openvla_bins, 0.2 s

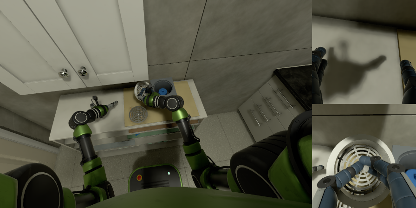R -71 -75 771, -43 -44 79, 88 -39 27, 0, tips 0 -9 145, 12 1 143, -12 13 147. L -330 3 842, -16 -28 95, 98 -18 11, 126, tips 0 75 145, 12 -74 147, -12 -74 147. Camera 1605, 0 -51 -86

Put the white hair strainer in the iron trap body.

154 117 131 114 151 121 0 128 128 128 128 128 128 128 128 128 128 128 128 128 128 128 255 128 128 128 128 128 128 128 128 128
